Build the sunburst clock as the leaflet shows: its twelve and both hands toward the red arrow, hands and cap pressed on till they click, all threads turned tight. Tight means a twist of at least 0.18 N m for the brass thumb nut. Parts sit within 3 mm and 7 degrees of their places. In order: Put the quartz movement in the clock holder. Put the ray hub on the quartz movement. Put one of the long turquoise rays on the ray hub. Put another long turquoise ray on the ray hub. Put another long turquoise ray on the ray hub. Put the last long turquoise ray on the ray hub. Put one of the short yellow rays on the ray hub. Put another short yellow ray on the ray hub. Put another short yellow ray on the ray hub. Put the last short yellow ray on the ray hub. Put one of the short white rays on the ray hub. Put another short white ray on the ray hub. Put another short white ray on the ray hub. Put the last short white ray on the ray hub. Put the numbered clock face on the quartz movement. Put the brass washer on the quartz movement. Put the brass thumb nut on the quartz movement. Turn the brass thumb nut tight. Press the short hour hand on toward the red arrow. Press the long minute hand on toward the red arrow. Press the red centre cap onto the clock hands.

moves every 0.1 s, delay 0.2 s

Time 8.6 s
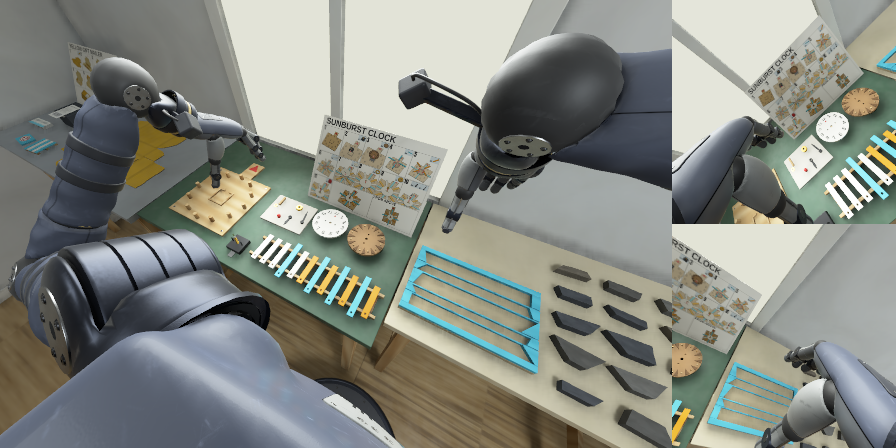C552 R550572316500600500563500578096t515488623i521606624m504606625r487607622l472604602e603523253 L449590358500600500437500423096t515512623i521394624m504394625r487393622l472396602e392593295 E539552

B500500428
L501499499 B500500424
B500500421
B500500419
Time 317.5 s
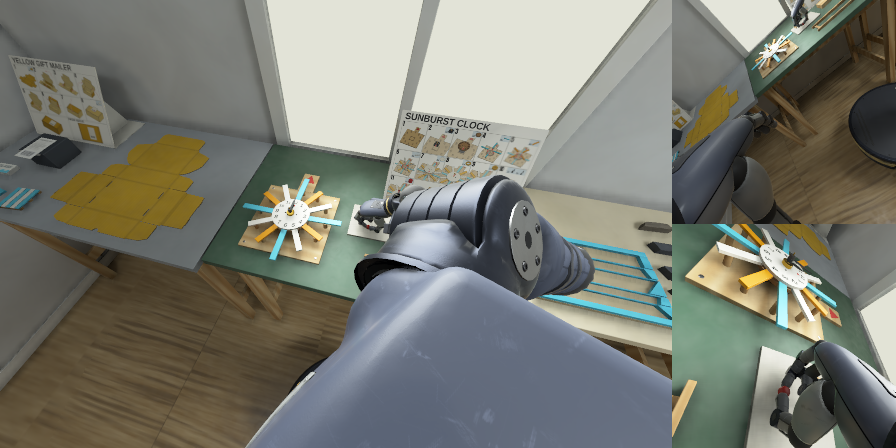C555 R528674366500600500415500553001t518534606i518557608m507545563r490543556l478542551e595601296 L395620186500600500473500404096t515529613i521378613m504377615r488377611l471382591e445585116 E446555

R500499500
hold
hold
R495490500
R488481502
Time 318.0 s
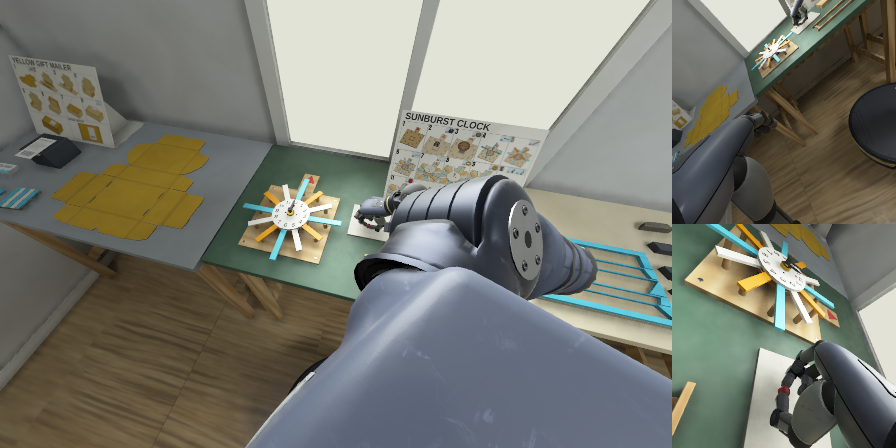C555 R528673366500600500415500553001t518534606i518557608m507545563r490543556l478542551e596601296 L395620186500600500473500404096t515529613i521378613m504377615r488377611l471382591e445585116 E446555

R472476504
R456476507
R446479509
R442483509
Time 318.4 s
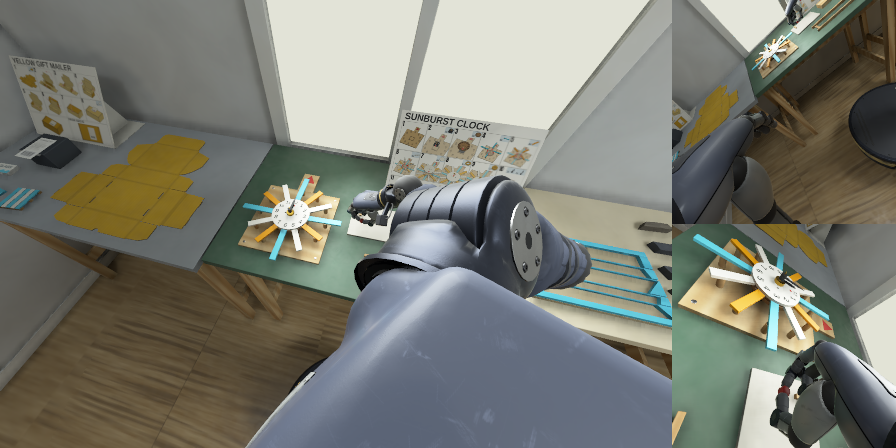C555 R519665367500600500415500553001t518534606i519557608m507545563r490543556l478542551e595601299 L395620186500600500473500404096t515529613i521378613m504377615r488377611l471382591e445585116 E446555

R441487509e463521531
R440490509
R440493509
R441494509
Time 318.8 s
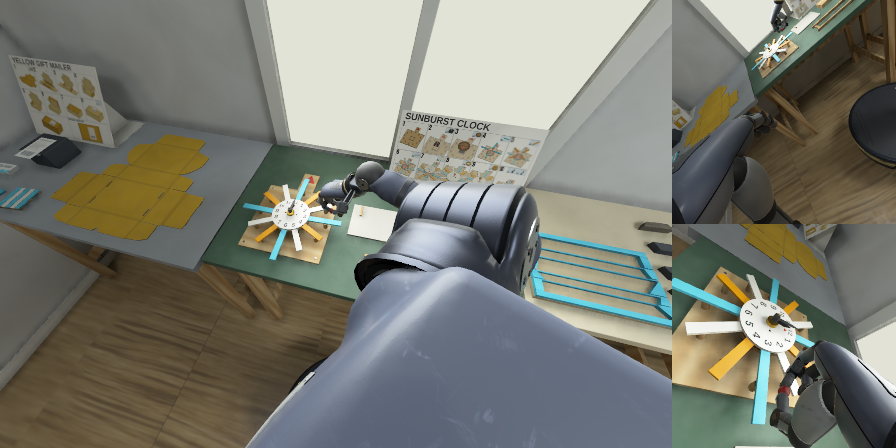C555 R495659371501600500415501553001t518534606i519557608m507545563r490543556l478542551e583609312 L395620186500600500473500404096t515529613i521378613m504377615r488377611l471382591e445586116 E446555

R445495509
R452497507
R468502504
R483506502
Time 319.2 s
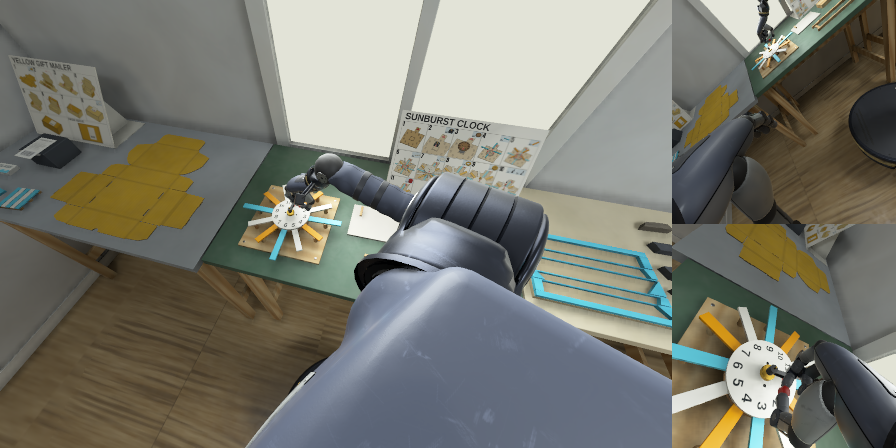C555 R471657375501600500415501553001t518534606i519557608m507545563r490543556l478542551e563616323 L395620186500600500473500404096t515529613i521378613m504377615r488377611l471382591e445585116 E446555

R494505501
hold
hold
hold
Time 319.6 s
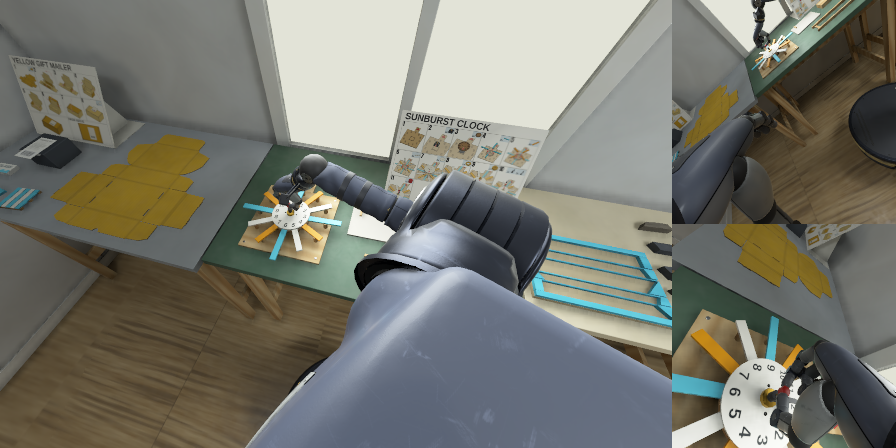C555 R464659376501600500415501553001t518534606i519557608m507545563r490543556l478542551e554618326 L395620186500600500473500404096t515529613i521378613m504377615r488377611l471382591e445585116 E446555

R500502499
R501504498
R501505499
R500504500
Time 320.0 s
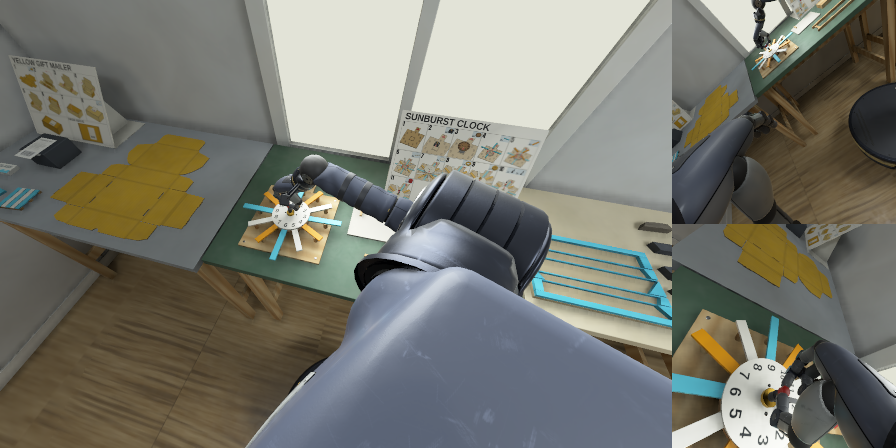C555 R464659376500600500415500553001t518534606i519557608m507545563r490543556l478542551e554618325 L395620186500600500473500404096t515529613i521378613m504377615r488377611l471382591e445585116 E446555

R500502500
hold
hold
Rt500513493i503485489
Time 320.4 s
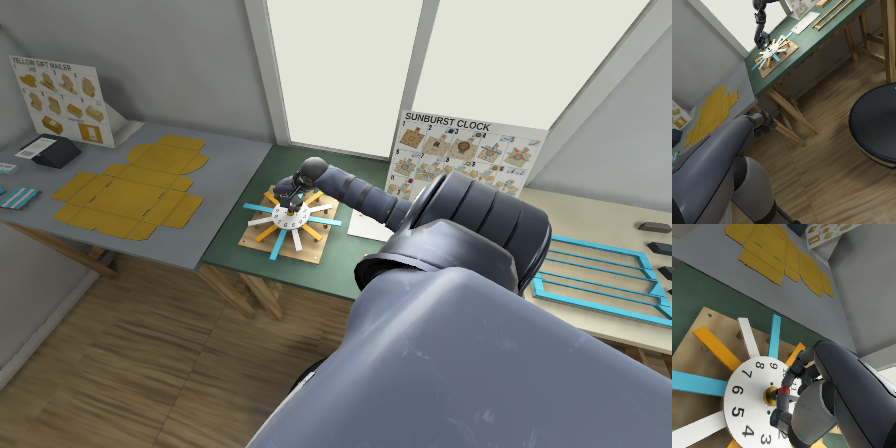C555 R464660375500600500415500553001t518534606i519557608m507545563r490543556l478542551e554618325 L395620186500600500473500404096t515529613i521378613m504377615r488377611l471382591e445585116 E446555

Rt502520487i505479483r500500501
R500502500t502521487
R500504500t502524485i505476481
R500505499r500501500
R500505499
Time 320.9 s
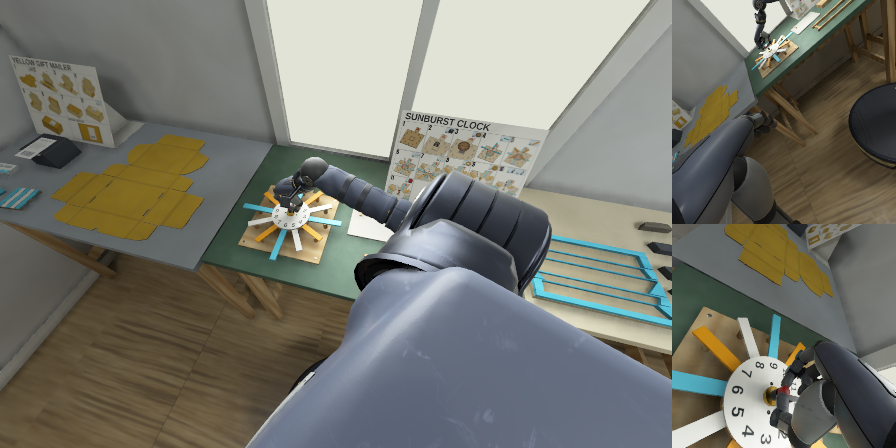C555 R464661376500600500415500553001t519534606i519557608m507545563r490543556l478542551e554619325 L395620186500600500473500404096t515529613i521378613m504377615r488377611l471382591e445585116 E446555

R500507500500500500500
R500509500
hold
hold
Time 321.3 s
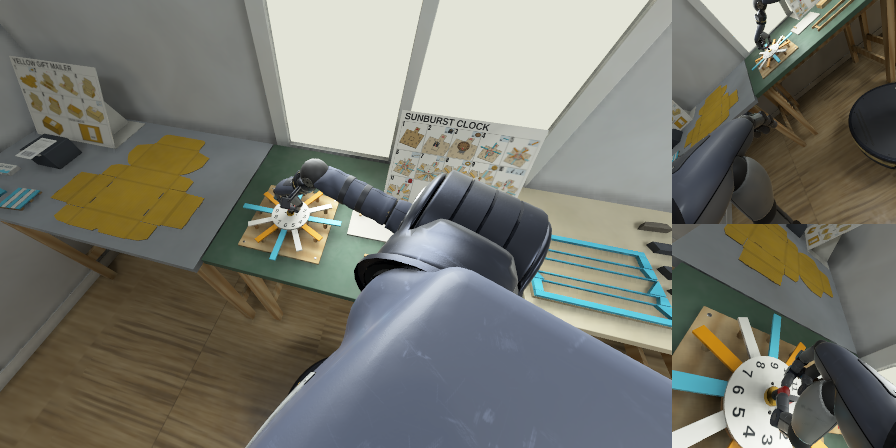C555 R464661376500600500415499553001t518534606i519557608m507545563r490543556l478542551e554619325 L395620186500600500473500404096t515529613i521378613m504377615r488377611l471382591e445586116 E446555

hold
R500505500
R500502500
R500500500
R500497499
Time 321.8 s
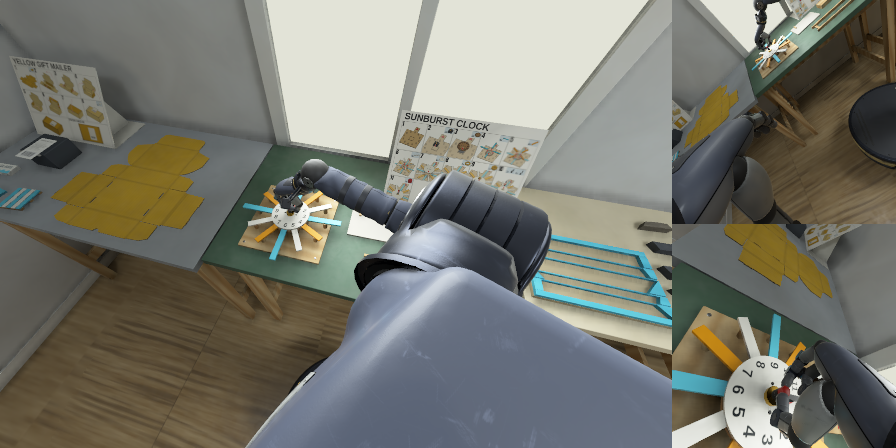C555 R464661376499600501415499553001t518534606i519557608m507545563r490543556l478542551e554619325 L395620186500600500473500404096t515529613i521378613m504377615r488377611l471382591e445586116 E446555

hold
hold
R500498500
hold
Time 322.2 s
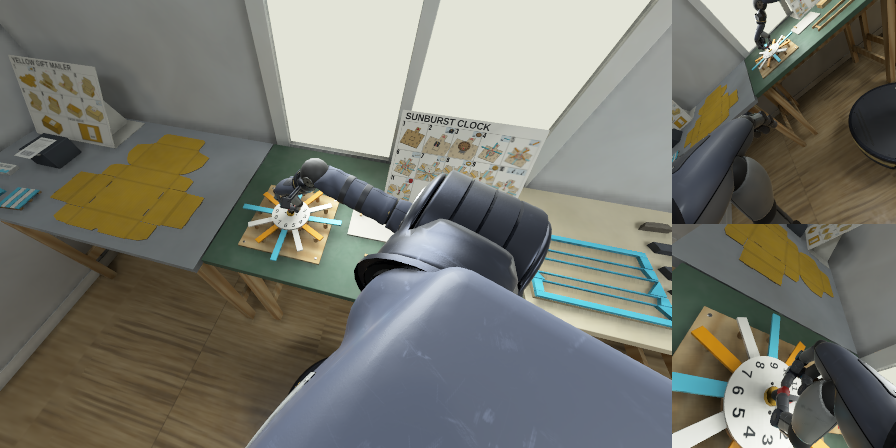C555 R464661375500600500415500553001t518534606i519557609m507545563r490543556l478542551e554619324 L395620186500600500473500404096t515529613i521378613m504377615r488377611l471382591e445585116 E446555

Rt501519489i504481486
Rt500507497i501493496
Rt500499500i500501500
Rt500498500i500502500
Rt500496501i500503500
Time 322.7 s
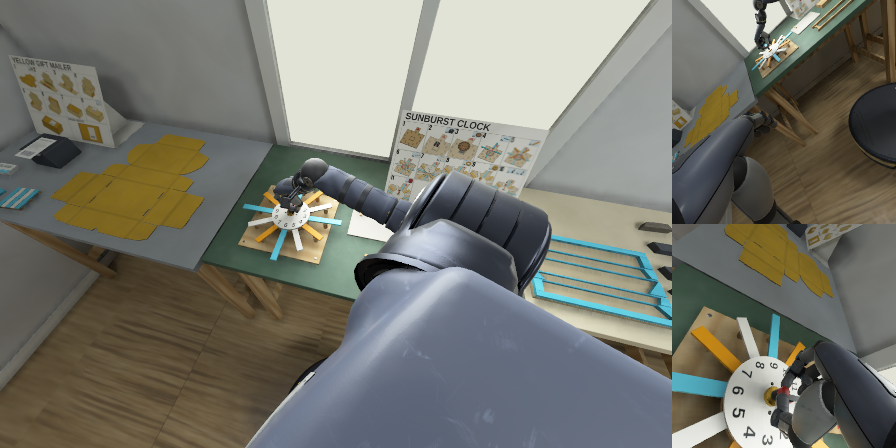C555 R464661375500600500415500553001t518534607i518557609m507545563r490543556l478542551e554619324 L395620186500600500473500404096t515529613i521378613m504377615r488377611l471382591e445585116 E446555

Rt500496500i500504500
Rt500493501i499508499m500499505r500498503l500498504
Rt500498499i499506499m500498507r500499503l500499503
Rm500499509r500498506l501498506
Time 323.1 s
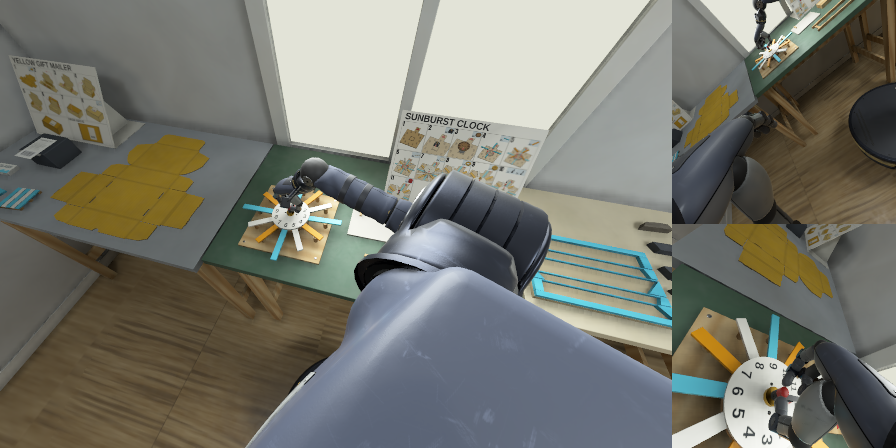C555 R464660376500600500415500553008t518530607i518561609m507545563r490543556l478542551e554619325 L395620186500600500473500404096t515529613i521378613m504377615r488377611l471382591e445585116 E446555

Rr500499503l500499503
Rm500501504l500500503
Rr500500502l500500502
hold
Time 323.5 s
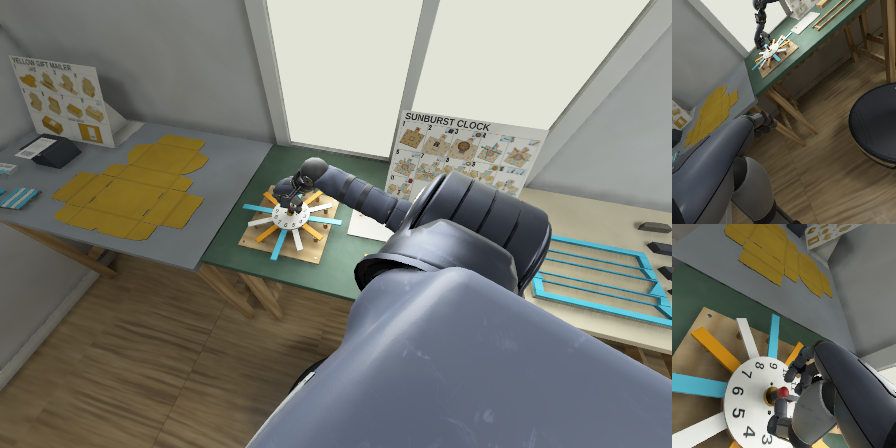C555 R464660375500600500415500553011t518528606i517566608m507543573r490541562l478540556e554619325 L395620186500600500473500404096t515529613i521378613m504377615r488377611l471382591e445585116 E446555

R500501500
R500502500r500500502l501500501
Rm500500501
Rl500500501
Rr500499501
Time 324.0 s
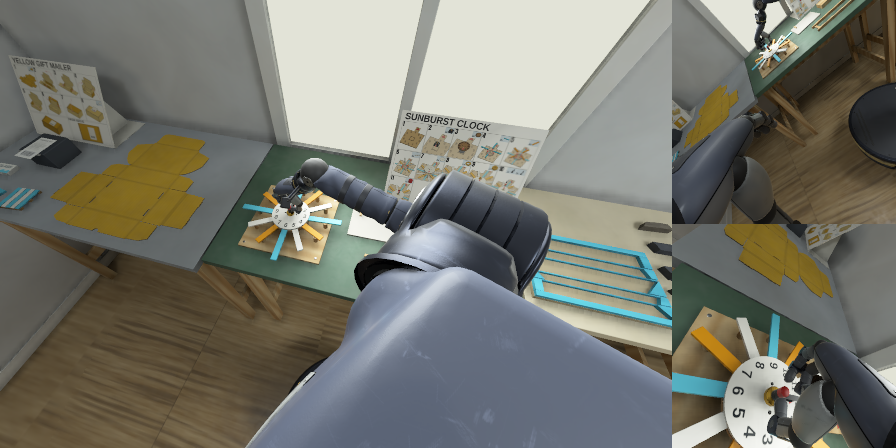C555 R464661376500600500415500553012t518528606i517566608m507544574r490541564l478539558e554619325 L395620186500600500473500404096t515529613i521378613m504377615r488377611l471382591e445585116 E446555

hold
R501498500t499496500i500503500
R503490499500502500500
R507483498500507500500
R522484495500520500500e510508482
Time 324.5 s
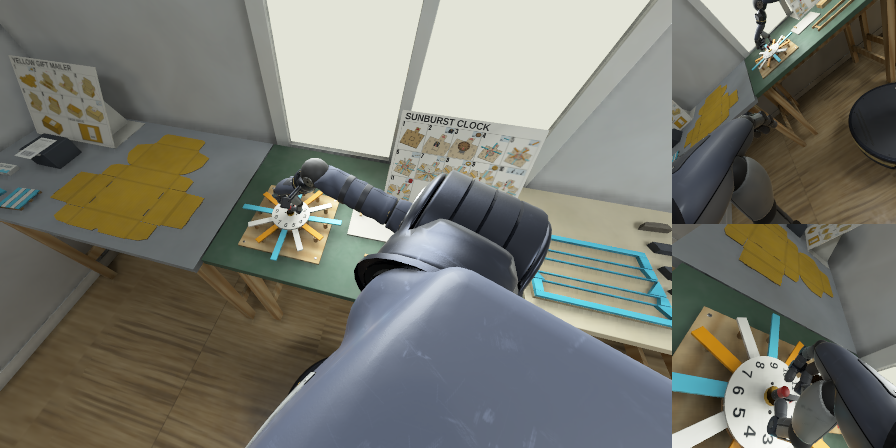C555 R464660375500600500415500553014t518527606i517567608m507544574r490540566l478539559e554619325 L395620186500600500473500404096t515529613i521378613m504377615r488377611l471382591e445585116 E446555

R538491492500534500500e513516465
R547499490500542500500e511520454
R549504490500544500500
R549510490500545499500
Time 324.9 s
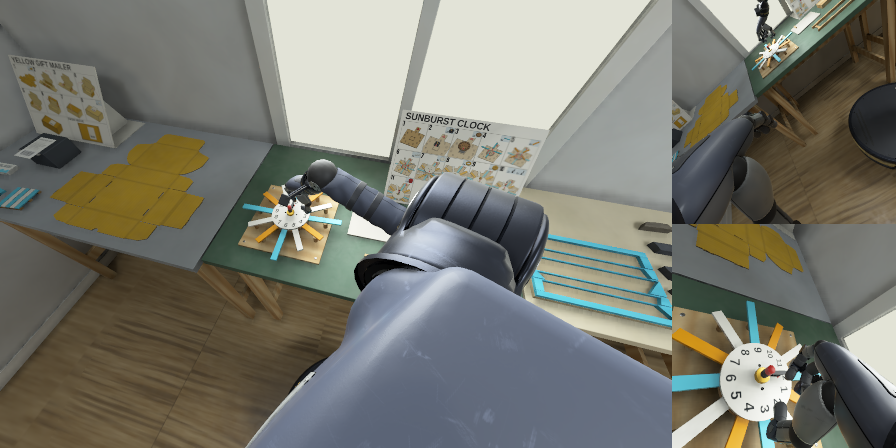C555 R475655373500600500439500579017t517525606i517569608m507544574r490540566l478539559e558621317 L395620186500600500473500404096t515529613i521378613m504377615r488377611l471382591e445585116 E446555

R548515490500544499500
R542523491500538499500
R533529493500530499500
R519528496500517499500
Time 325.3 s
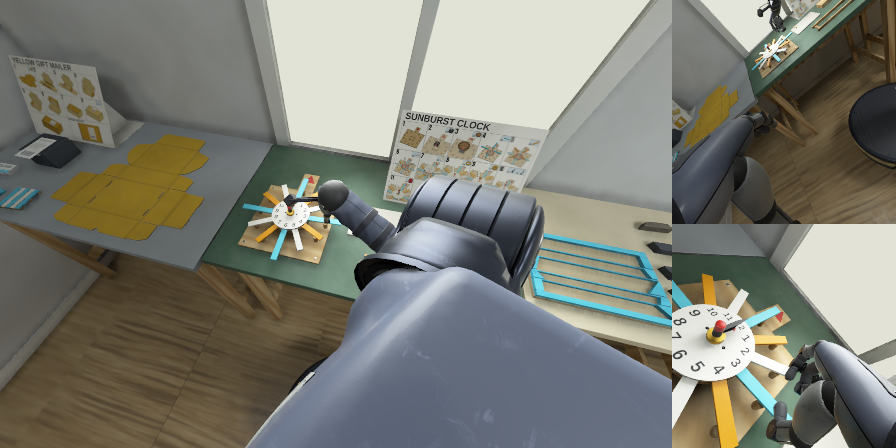C555 R496659369499600500498500600017t517524606i517569608m507544574r490540566l478539559e559629297 L395620186500600500473500404096t515529613i521378613m504377615r488377611l471382591e445585116 E446555

R506523499500506499500e498501493
R501513500
R500505500
hold
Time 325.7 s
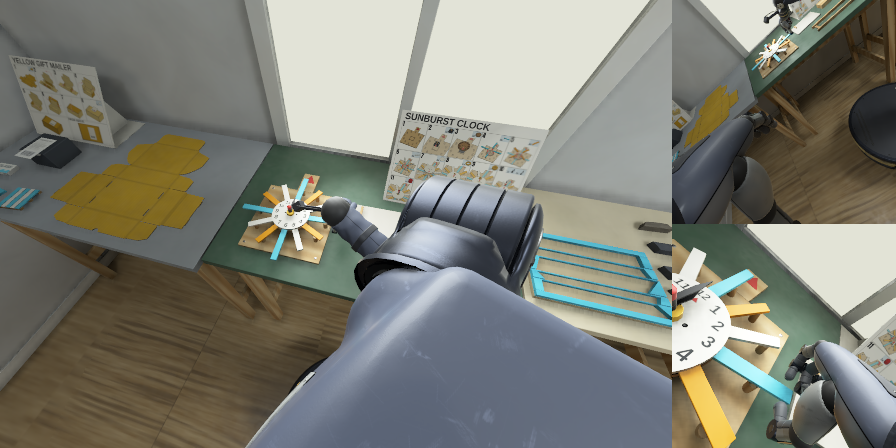C555 R502670368500600500519500598017t517524606i517569608m507544575r490540566l478539559e556631287 L395620186500600500473500404096t515529613i521378613m504377615r488377611l471382591e445585116 E446555

hold
R499500498
R499500497
R500500496
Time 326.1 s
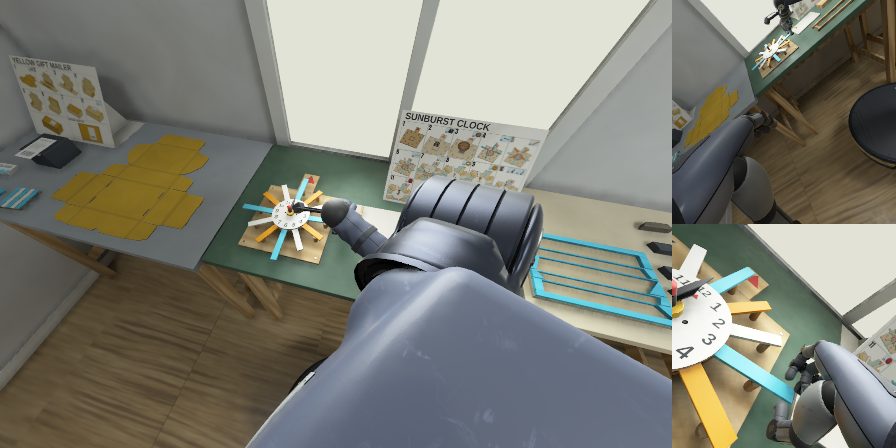C555 R502670367500600500519500598017t517524606i517569608m507544575r490540566l478539559e556631287 L395620186500600500473500404096t515529613i521378613m504377615r488377611l471382591e445585116 E446555

R500500496
R499500496
R499500496
R500500496
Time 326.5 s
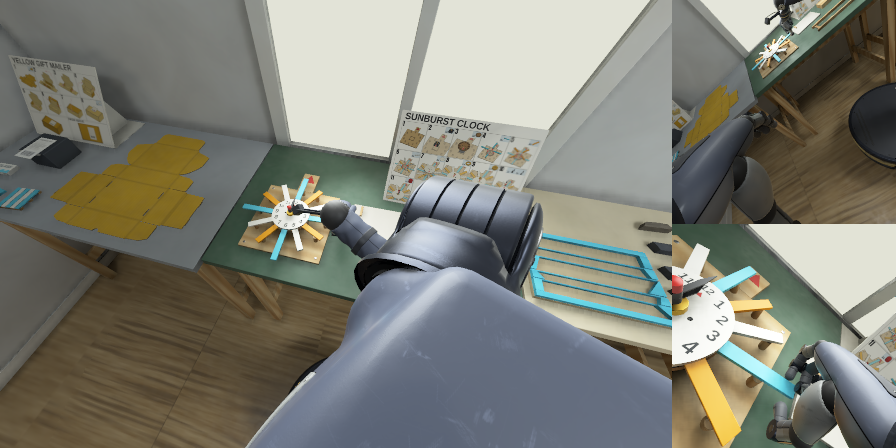C555 R502670366500600500519500598017t517524606i517569608m507544575r490540566l478539559e556631286 L395620186500600500473500404096t515529613i521378613m504377615r488377611l471382591e445585116 E446555

R500500496
Ri499500499
hold
hold
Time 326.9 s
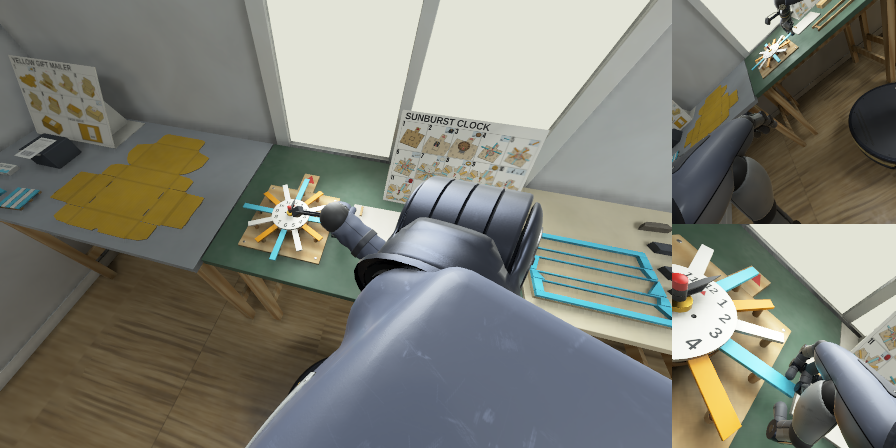C555 R502670364500600500519500598017t517524606i517570608m507544574r490540566l478539559e556631285 L395620186500600500473500404096t515529613i521378613m504377615r488377611l471382591e445585116 E446555

hold
Ri500499500
R500500499
hold
Ri500498500
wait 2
R499500499
R499500498
hold
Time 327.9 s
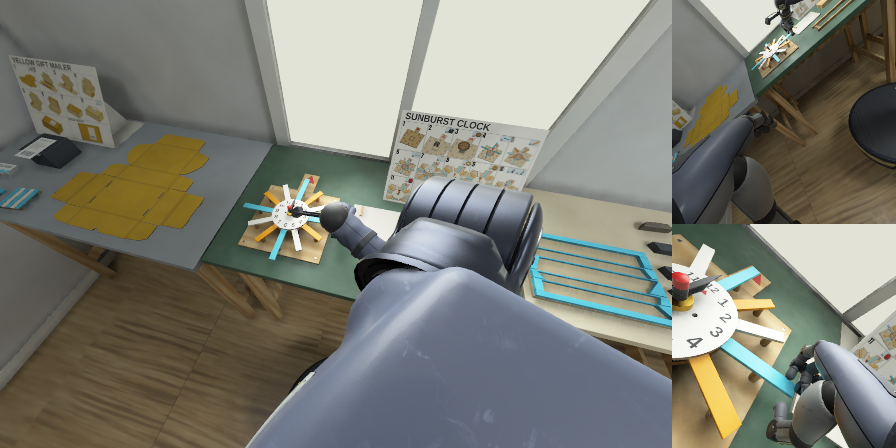C555 R502670364500600500519500598017t517524606i517570608m507544575r490540566l478539559e556631285 L395620186500600500473500404096t515529613i521378613m504377615r488377611l471382591e445585116 E446555

hold
hold
Re508497508
Ri500498499e520491522
R500500500e527485533
